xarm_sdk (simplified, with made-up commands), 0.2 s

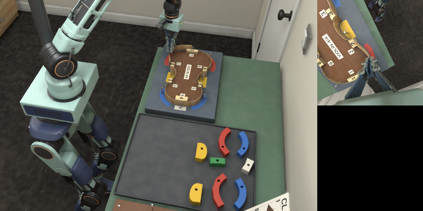R 368 427 97, 0 -1 -100, -97 24 0, 1. Base. Camera 578 -859 1150, -14 65 -75, 98 20 0
arm.set_servo_cartesian([368.3, 426.9, 96.8, -180.0, -0.6, -103.7])
arm.set_gripper_position(7)
base.move(0.0, 0.0, 0.0)

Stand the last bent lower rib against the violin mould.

arm.set_servo_cartesian([368.3, 426.3, 90.8, -179.9, -0.6, -103.7])
arm.set_gripper_position(0)
base.move(-0.2, 0.0, 0.0)
